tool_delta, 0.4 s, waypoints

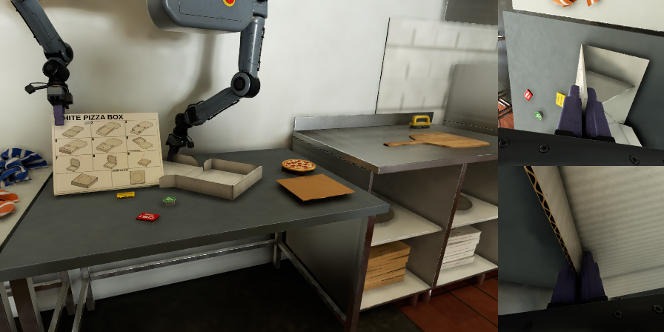R -373 441 1434, -38 91 13, -44 -6 -89, 8. L -699 220 1129, 19 87 -46, -28 49 82, 8. Base. Camera 461, 1 31 95, 100 -2 0

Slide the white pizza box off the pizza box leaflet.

R524477509508503501492 L512490496500500501492 B500500500
